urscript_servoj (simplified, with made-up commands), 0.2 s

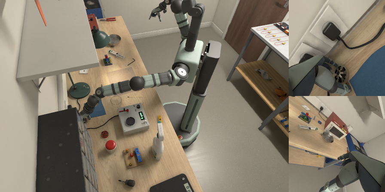R joints 155 -12 -75 112 -72 -22 -10, 410 -384 237, 0 0 -100, 100 0 0, 61, tips 13 -11 103, 13 89 104, 5 37 62, -9 34 55. L joints 109 42 20 37 34 -22 -27, 598 618 12, 0 0 -100, -71 -71 0, 42, tips 13 -2 105, 12 -77 105, 5 -37 62, -9 -34 56. Torso joints 670. Base. Camera 29 1116 1115, 18 -59 -79, -95 -31 2
right: servoj([2.6972, -0.2176, -1.3146, 1.9556, -1.2567, -0.3786, -0.1664])
right: rq_move(63)
right: set_thumb([0.013, -0.011, 0.103])
right: set_index([0.013, 0.089, 0.104])
right: set_middle([0.005, 0.037, 0.062])
right: set_ring([-0.009, 0.034, 0.055])
left: servoj([1.9101, 0.7365, 0.3411, 0.6492, 0.5848, -0.3901, -0.4773])
left: rq_move(121)
left: set_thumb([0.013, -0.002, 0.105])
left: set_index([0.012, -0.077, 0.105])
left: set_middle([0.005, -0.037, 0.062])
left: set_ring([-0.009, -0.034, 0.056])
set_torso([0.670])
set_base([0.000, 0.000, 0.0000])

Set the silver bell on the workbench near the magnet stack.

right: set_thumb([0.013, -0.010, 0.103])
left: servoj([1.9147, 0.7345, 0.3392, 0.6498, 0.5892, -0.3932, -0.4777])
left: rq_move(127)
left: set_index([0.012, -0.074, 0.105])
set_base([0.000, 0.000, 0.0003])
